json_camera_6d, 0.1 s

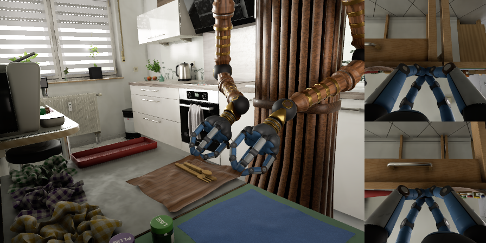R 54 120 925, -65 66 -37, 9 -41 -91, 3, tips 0 -12 175, 12 -2 175, -1 11 175, -12 1 176. L 177 148 774, -65 67 -37, 76 62 -21, 6, tips 0 14 174, 12 2 173, -1 -12 173, -11 0 173. Base. Camera 1100, -5 -97 -22
{"right": {"position": [0.054, 0.120, 0.925], "rotation": [0.754, 0.622, -0.210, 0.089, -0.415, -0.906], "gripper": 0.003, "thumb": [0.000, -0.012, 0.175], "index": [0.012, -0.002, 0.175], "middle": [-0.001, 0.011, 0.175], "ring": [-0.012, 0.001, 0.176]}, "left": {"position": [0.177, 0.148, 0.774], "rotation": [-0.086, 0.414, 0.906, 0.756, 0.619, -0.211], "gripper": 0.006, "thumb": [0.000, 0.014, 0.174], "index": [0.012, 0.002, 0.173], "middle": [-0.001, -0.012, 0.173], "ring": [-0.011, 0.000, 0.173]}, "base": [0.000, 0.000, 0.000]}

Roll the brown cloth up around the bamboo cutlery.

{"right": {"position": [0.053, 0.119, 0.924], "rotation": [0.760, 0.616, -0.210, 0.084, -0.413, -0.907], "gripper": 0.000, "thumb": [0.000, -0.006, 0.172], "index": [0.002, 0.000, 0.169], "middle": [0.000, 0.000, 0.169], "ring": [0.000, 0.000, 0.169]}, "left": {"position": [0.177, 0.146, 0.773], "rotation": [-0.086, 0.414, 0.906, 0.756, 0.619, -0.211], "gripper": 0.000, "thumb": [0.000, 0.010, 0.172], "index": [0.005, 0.000, 0.169], "middle": [0.000, -0.005, 0.169], "ring": [-0.006, 0.000, 0.170]}, "base": [0.000, 0.000, 0.000]}
